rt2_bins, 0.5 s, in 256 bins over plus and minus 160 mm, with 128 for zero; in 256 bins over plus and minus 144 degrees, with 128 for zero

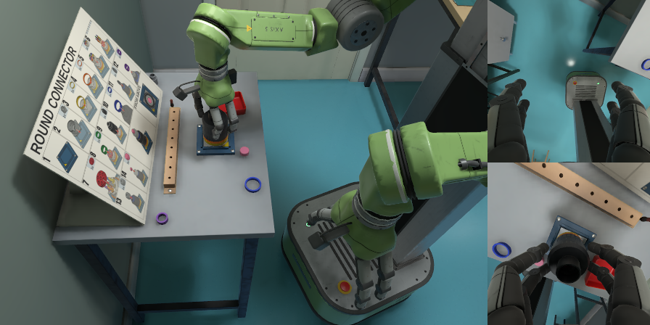R 464 -230 75, 0 0 -100, 12 -99 0, 59, tips 19 -38 147, 18 37 147, -18 38 147, -18 -38 146. L 404 201 176, 0 0 -100, 0 -100 0, 126, tips 18 74 147, 18 -74 147, -18 -74 147, -18 74 147. Base. Camera 667 343 749, -26 -52 -81, -92 40 4

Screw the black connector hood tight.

0 128 128 127 128 128 130 154 128 132 128 128 124 128 128 124 128 128 133 128 128 128 128 128 128 128 0 128 128 128 128 128 128 128 128 128 128 128 128 128 128 128
